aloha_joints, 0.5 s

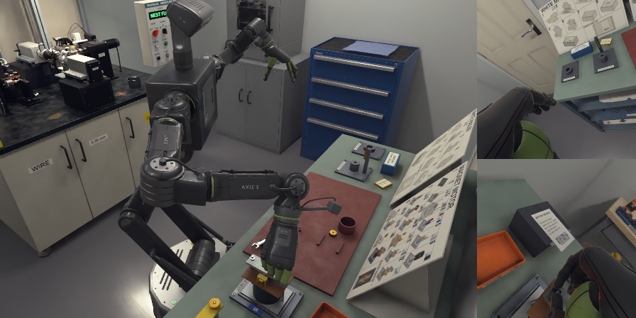R joints 90 79 -98 100 56 -99 119, 398 -551 110, 1 0 -100, -16 -99 0, 0, tips 15 35 106, 18 56 108, 6 44 66, -10 42 59, -22 41 53. L joints 67 82 -26 138 89 -98 52, 334 302 306, 0 0 -100, -100 0 0, 96, tips 15 12 123, 21 -106 124, 4 -106 125, -13 -107 122, -28 -104 102. Torso joints 446. Base. Camera 376 -1083 775, -13 84 -53, 99 15 -1
[1.178, 1.427, -0.457, 2.404, 1.547, -1.718, 0.901, 1.00, 0.015, 0.012, 0.123, 0.021, -0.106, 0.124, 0.004, -0.106, 0.125, -0.013, -0.107, 0.122, -0.028, -0.104, 0.102, 1.563, 1.384, -1.719, 1.737, 0.983, -1.733, 2.082, 0.00, 0.015, 0.035, 0.106, 0.018, 0.056, 0.108, 0.006, 0.044, 0.066, -0.010, 0.042, 0.059, -0.022, 0.041, 0.053, 0.446, 0.000, 0.000, 0.000]

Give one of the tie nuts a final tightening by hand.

[1.167, 1.431, -0.447, 2.407, 1.548, -1.715, 0.901, 1.00, 0.015, 0.012, 0.123, 0.021, -0.106, 0.124, 0.004, -0.106, 0.125, -0.013, -0.107, 0.122, -0.028, -0.104, 0.102, 1.552, 1.286, -1.709, 1.589, 1.109, -1.871, 2.330, 0.00, 0.020, 0.048, 0.099, 0.021, 0.042, 0.100, 0.006, 0.044, 0.066, -0.011, 0.042, 0.059, -0.021, 0.041, 0.054, 0.447, 0.000, 0.000, 0.000]
